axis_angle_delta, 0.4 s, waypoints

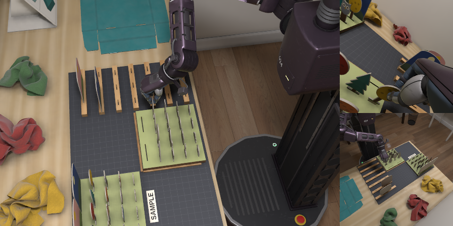R 504 -58 113, 1 0 -100, 99 -11 1, 0, tips 13 32 105, 14 43 105, 5 37 58, -8 34 51, -18 33 47. Base. Camera 571 720 1206, -9 -55 -83, -99 16 0

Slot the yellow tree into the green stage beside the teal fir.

position: 0.0 0.0 -0.3; rotation: -0.63 -0.15 -0.76 0.7; thumb: 0.0 0.6 -0.2; index: 0.0 -0.1 -0.1; middle: 0.0 0.0 0.0; ring: 0.0 0.0 0.0; little: 0.0 0.0 0.0
base: 0.0 0.0 0.0
